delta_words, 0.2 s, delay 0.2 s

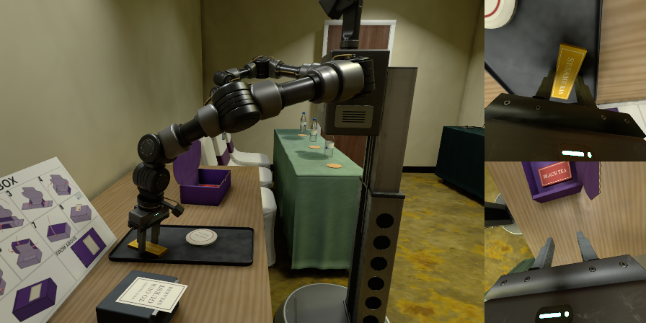R -118 272 1460, -2 97 -26, -99 2 17, 44. L -267 454 769, -14 99 7, -47 0 -88, 39. Base. Camera 1299, 0 26 97, 100 -1 0

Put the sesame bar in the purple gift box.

R right 0 L right 12 up 48 away 22 tipaway 3 ccw 5 tipright 4 close 8 B500500500
